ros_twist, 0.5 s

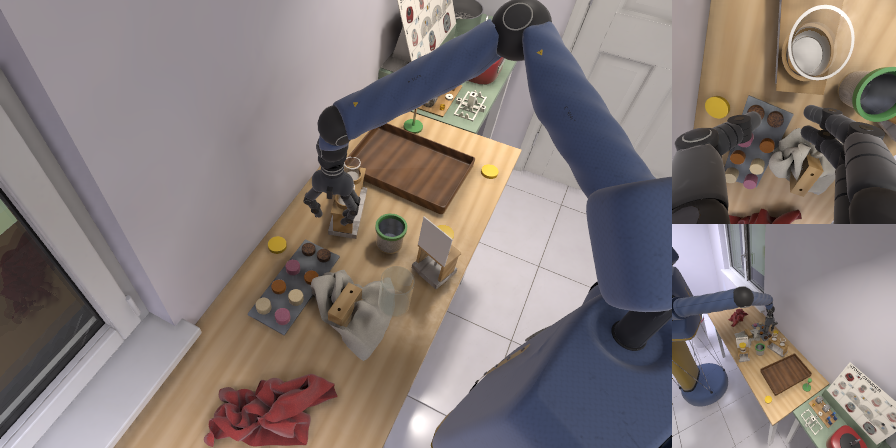R 796 -28 152, 0 0 -100, -70 -71 0, 55, tips 0 -42 177, 15 35 178, -15 35 178. Base. Camera 27 481 1294, 51 -34 -79, -56 -83 0

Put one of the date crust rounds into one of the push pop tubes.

twist: {linear: {x: -0.039, y: 0.070, z: -0.084}, angular: {x: 0.00, y: 0.01, z: 0.63}}
gripper: {position: 0.049}
thumb: {thumb_x: 0.000, thumb_y: 0.009, thumb_z: 0.001}
index: {index_x: 0.000, index_y: -0.001, index_z: -0.001}
middle: {middle_x: 0.000, middle_y: 0.001, middle_z: 0.001}
cmd_vel: {linear: {x: 0.000, y: 0.000}, angular: {z: 0.000}}
